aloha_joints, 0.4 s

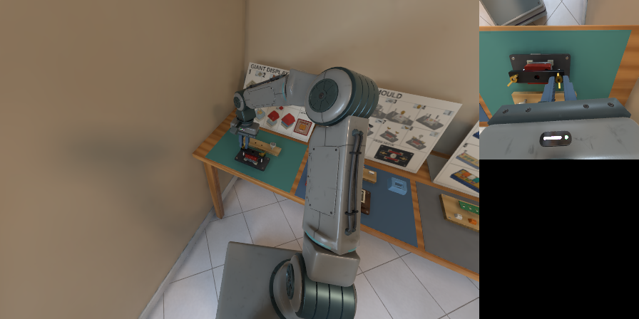R joints 2 38 36 92 -24 58 57, 563 212 76, -1 1 -100, 27 96 0, 15. Torso joints 450. Base. Camera 0 160 635, 64 8 -76, 13 -99 0
[0.032, 0.669, 0.623, 1.609, -0.427, 1.013, 0.997, 0.14, 0.450, 0.000, 0.000, 0.000]

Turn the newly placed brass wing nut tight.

[0.030, 0.667, 0.620, 1.624, -0.430, 0.996, 1.004, 0.32, 0.449, 0.000, 0.000, 0.000]
